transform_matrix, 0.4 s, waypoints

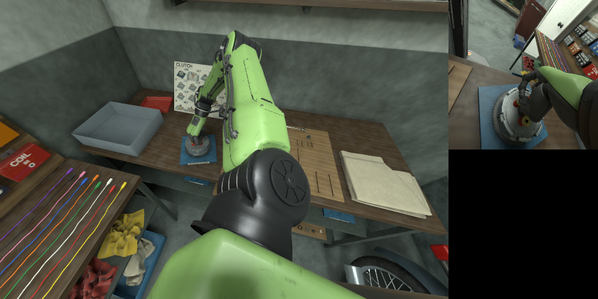R 394 -469 94, 1 -4 -100, 20 98 -3, 0, tips 15 43 105, 25 50 108, 7 45 71, -10 42 63. Base. Head -66 52. Camera 81 -68 661, 25 -56 -79, -91 -41 0
matrix: -0.981 0.196 0.010 0.394 0.195 0.980 -0.037 -0.469 -0.017 -0.034 -0.999 0.094; gripper: 0.000; thumb: 0.015 0.043 0.105; index: 0.025 0.050 0.108; middle: 0.007 0.045 0.071; ring: -0.010 0.042 0.063
base: 0.000 0.000 0.000
head: -1.153 0.909

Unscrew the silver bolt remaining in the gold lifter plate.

matrix: -0.981 0.196 0.010 0.393 0.196 0.980 -0.037 -0.471 -0.017 -0.034 -0.999 0.094; thumb: 0.010 0.035 0.106; index: 0.026 0.057 0.109; ring: -0.010 0.042 0.062
